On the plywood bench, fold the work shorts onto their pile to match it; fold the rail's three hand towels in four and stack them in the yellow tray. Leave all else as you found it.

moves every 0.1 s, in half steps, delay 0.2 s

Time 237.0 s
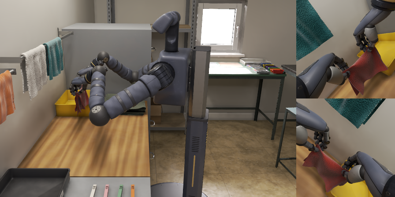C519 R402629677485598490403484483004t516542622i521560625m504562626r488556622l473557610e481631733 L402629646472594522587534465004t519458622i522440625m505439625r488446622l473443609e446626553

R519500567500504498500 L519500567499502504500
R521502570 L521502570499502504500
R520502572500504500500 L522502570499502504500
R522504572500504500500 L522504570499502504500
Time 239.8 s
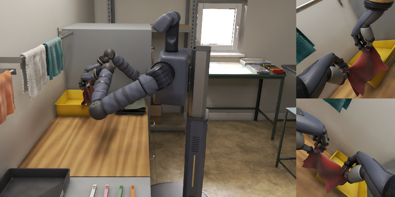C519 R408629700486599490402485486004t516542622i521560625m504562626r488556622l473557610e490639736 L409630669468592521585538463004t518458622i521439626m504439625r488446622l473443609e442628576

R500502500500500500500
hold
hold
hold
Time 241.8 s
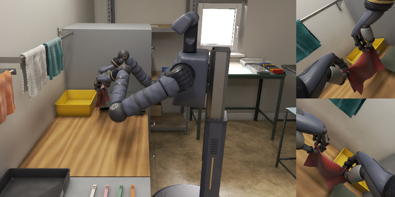C519 R432629693486599490402485486004t516542622i521560625m504562626r488556622l473557610e513643723 L433630662468592521585538464004t518458622i521439626m504439625r488446622l473443609e467628569

hold
R496500512500502502500 L496500512500500502500
R492500527499502504500 L490500527499502504500
R484502544499504506500 L484502542499502506500
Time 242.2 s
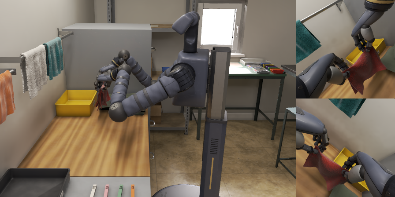C519 R432630693486598490402485486004t516542622i521560625m504562626r488556622l473557610e513643724 L433630663468592521585538464004t518458622i521439626m504439625r488446622l473443609e466628570

R478506555497506508500 L476506553501502508500
R477508559499506510500 L476508555501504508500
R478510557499508510500 L478508554501504508500
R478510554499508510500 L479510552501504508500
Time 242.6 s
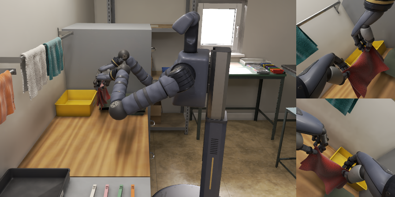C519 R428630703481598489403480489004t516542622i521560625m504562626r488556622l473557610e516644727 L429631672464591522583542462004t518458622i521439626m504439625r488446622l473443609e466628578

R481514552499506510500r500498499 L479512552501502508500
R481518550499504506500 L479518550t500480491e501494536
R481522550 L479522548499500504500
R479530546 L480528544l500501500
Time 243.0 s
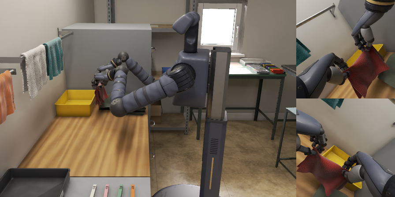C519 R423633714474596489404473494004t515542622i521560625m504562626r488556622l473557610e519644730 L424633683460589522580546461004t518458622i521439626m504439625r488446622l473443609e466627587

R482536544500500502500 L482536542
R485534534 L485534532m500509497
R490526525 L491526523
R496512512m501491496 L494514511t500480491
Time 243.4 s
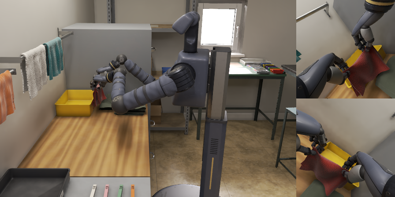C519 R419639723474596489404473494004t515542622i521560625m504562626r488556622l473557610e520644731 L420639692459589522579547460003t518457622i521439626m504439625r488446622l473444609e467627593

Li499517494m500509496
R500498500
L502498498t500479490i499518493r500501500
Ll500501500
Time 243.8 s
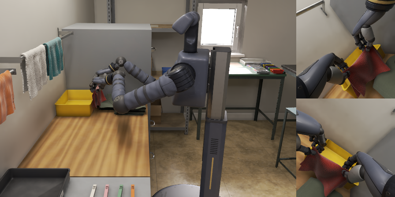C519 R418642726473596489404473494004t516542622i521560625m504562626r488556622l473557610e521645731 L418642695459588522579547460003t518457622i521439626m504439626r488446622l473444609e468628596

hold
hold
hold
hold
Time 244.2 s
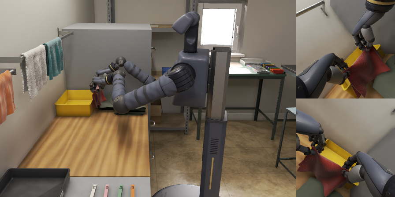C519 R418642726473596489404473494004t516542622i521560625m504562626r488556622l473557610e521645731 L418642695459588522579547460003t518457622i522439626m503439626r487446622l473445609e468628596

hold
hold
hold
hold
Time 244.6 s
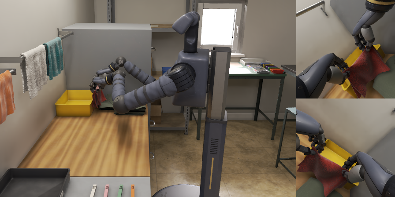C519 R418642726473596489404473494004t516542622i521560625m504562626r488556622l473557610e521644731 L418642695459588522579547460003t518457622i522439626m503439626r487446622l473445609e468628596

hold
hold
hold
B504500500
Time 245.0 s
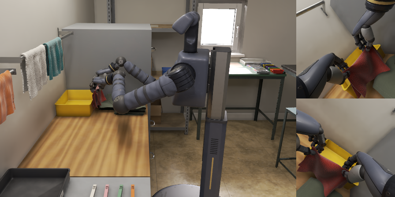C519 R418642726473596489404473494004t516542622i521560625m504562626r488556622l473557610e521644731 L418642695459588522579547460003t518457622i522439626m503439626r487446622l473445609e468628596

B515500500
R498502500 B531500500
B544500500
B549500500
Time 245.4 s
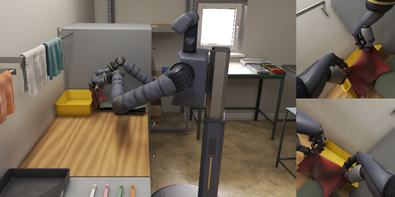C519 R413641727473596489404472494004t516542622i521560625m504562626r488556622l473557610e515645733 L414641696458588522579547461003t518457622i522439626m503439626r487446622l473445609e462628597

B544500500
B532500499
B515500499
hold
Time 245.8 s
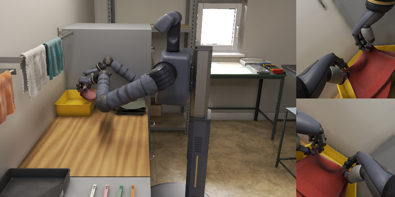C519 R393643732474596489404473494004t516542622i521560625m504562626r488556622l473557610e497645737 L393643701459589522579546460003t518457622i522439626m503439626r487446622l473445609e445628601

hold
hold
hold
hold
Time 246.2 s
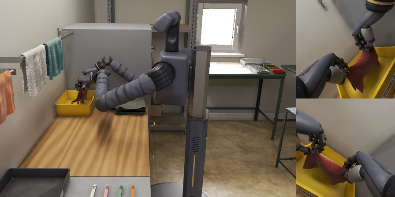C519 R394642732473596489404472494004t516542622i521560625m504562626r488556622l473557610e497645737 L395641701459588522579547460003t518457622i522439626m503440626r487446622l473445609e444628601

hold
hold
hold
hold
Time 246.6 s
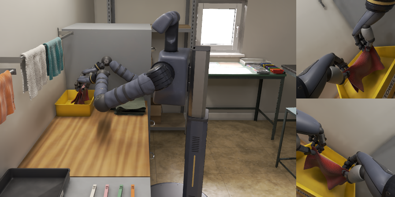C519 R394642732473596489404473494004t516542622i521560625m504562626r488556622l473557610e497645737 L394642701459588522579547460003t518457622i522439626m503440626r487446622l473445609e444628601

hold
hold
hold
R496508499 L496508499
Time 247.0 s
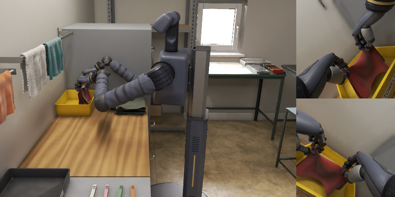C519 R393642732473596489404473494004t516542622i521560625m504562626r488556622l473557610e497645737 L394642701459588522579547460003t518457622i522439626m503440626r487446622l473445609e444628601

R488520498 L488520498498500500500
R480532499500500498500 L480532499498500498500
R474538498 L474538498498500498500
R472538498 L472540498496502497500
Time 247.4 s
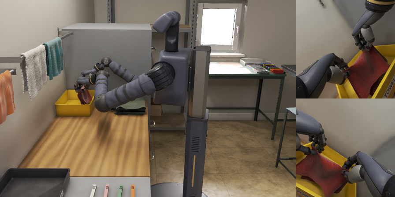C519 R391646732474596489404473494004t516542622i521560625m504562626r488556622l473557610e496645736 L392646700459589521579546460003t519457622i522439626m503440626r487446622l473445609e444629601

R472538498 L472540498
R470538500502500498500 L470538500498500498500
R468540499 L468538499
R466538499500502498500 L466536499
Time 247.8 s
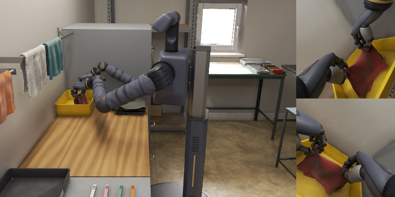C519 R385655731475596489404474494004t516542622i521560625m504562626r488556622l473557610e493645733 L385655700461590520580544459003t519457622i522439626m503440626r487446622l473445609e445630602

R468538499 L468538499500500498500
R468536499 L468538499e500494512
R470538500500500500500 L470538498498500498500e494484513
R470538500 L470536500e494480515
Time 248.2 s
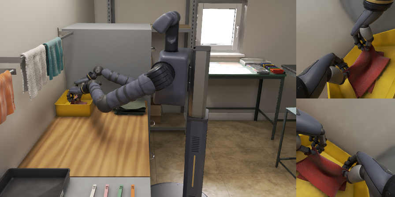C519 R378663731476597490403475494004t516542622i521560625m504562626r488556622l473557610e488643730 L378663700462591520581542459003t519457622i522439626m503440626r487446622l473445609e446630605

R470538500 L470536500e496480518
R476532501 L476530499e496484516
R484522500 L484522498500500498500e496488514
R494512499 L492512499
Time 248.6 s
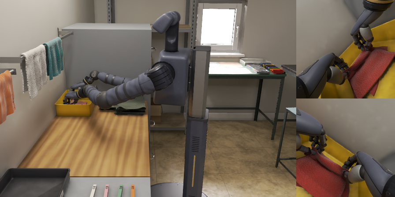C519 R372670731476597489403476494004t516542622i521560625m504562626r488556622l473557610e485641727 L373670700463591519581542458003t519457622i522439626m503440626r487446622l473445609e445627608

hold
hold
hold
hold
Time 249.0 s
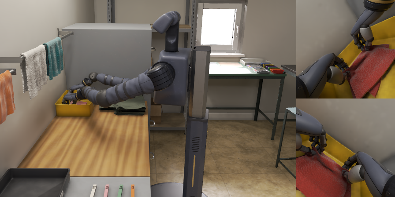C519 R371672731476597489403475494004t516542622i521560625m504562626r487556622l473557610e483640726 L371672700464591519581541458003t519457622i522439626m503440626r487446622l473445609e445625609

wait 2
R498502502
L498502500m501509496e496492501
Rt502515494i500487496m500492497r500499499l499501500 Lt499485494i499514495m501507497r500499499l500498500e494488503
R498500500t500501499i500495498m500496498r500503499l499505500 L496500499t497499500i499506498m501502499r500495500l500494500
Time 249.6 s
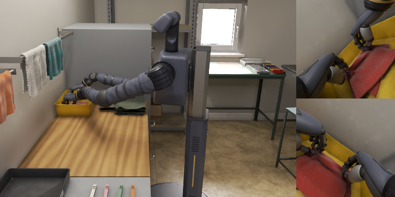C519 R371672731476597489403475494004t516542622i521560625m504562626r487556622l473557610e483640726 L371672700464591519581541458003t519457622i522439626m503440626r487446622l473445609e445625609

Rt499491502i500501500m500499499r500505499l500506500 Lt496509502i499501499m500499499r500492500e496490501
Rt499490502r500505500l500506500 Lt496510502i499500499l500494500
Rt499491502 Lt496510501m500500499l500496500
Rt499490501i500504500m500502500r500504500l500504500 Lt497510501i500497500m500498500r500496500l500495500
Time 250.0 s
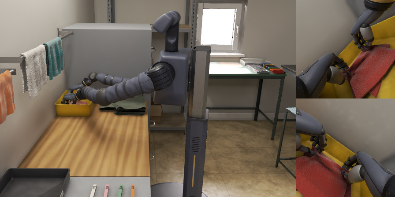C519 R370672731476597490403475494009t516537623i521560625m504562625r487560621l472562610e483639726 L371672700464591519581541458009t517462624i521439625m504438626r487440622l473440609e444623610

R498500500t499491501i500503500 L500500500t498509500i500497500m500497500l500496500
Rt499492501 Lt499507500m500498500
hold
Rt499494500i500503500m500503500r500503500l500503500 Lt500505500i500497500m500497500r500497500l500497500
